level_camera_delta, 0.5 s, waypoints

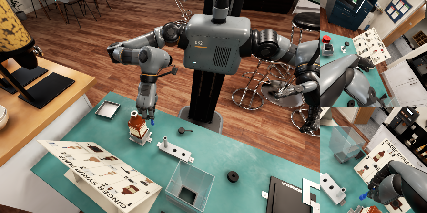R -67 523 407, 0 100 0, -28 0 -96, 0, tips 17 39 124, 24 55 125, 6 54 125, -13 41 60. L 365 395 301, -83 26 -50, -56 -32 77, 96, tips 17 13 122, 29 -106 124, 6 -107 125, -18 -107 121. Base. Camera 1523, -5 76 65, 100 6 0

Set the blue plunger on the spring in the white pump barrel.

R428460540501500501500t501506498i500497499m500498499r500500500 L500500500500500500500 B500500500
